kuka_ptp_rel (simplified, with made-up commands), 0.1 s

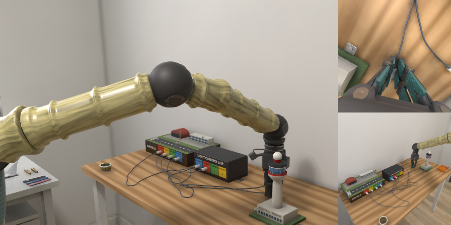R joints 120 50 22 65 -50 -63 78, 819 -683 22, 0 1 -100, 100 9 0, 10. Torso joints 562. Camera -357 -1248 594, 74 64 -21, 65 -76 -5

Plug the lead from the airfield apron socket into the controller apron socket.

PTP_REL {A1 1.28, A2 0.10, A3 -0.07, A4 1.19, A5 -0.43, A6 -0.29, A7 -1.64}
GRIP(0.1)
